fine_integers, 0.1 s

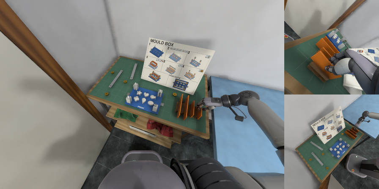R 382 -354 835, 2 14 -99, 35 93 14, 1, tips 13 33 105, 20 47 105, 5 46 106, -8 34 52. Base. Head 0 54. Camera 123 -3 1350, 58 0 -81, 0 -100 0
38165,-35400,83492,-5532,-30835,-2222,82,1302,3297,10463,1988,4659,10508,522,4619,10589,-833,3356,5226,0,0,0,-10,9493

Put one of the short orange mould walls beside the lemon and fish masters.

38469,-34394,88628,-5396,-30850,-2237,0,1402,4196,10156,1904,4242,10350,527,4133,10326,-834,3360,5107,-16,-7,-5,-7,9493
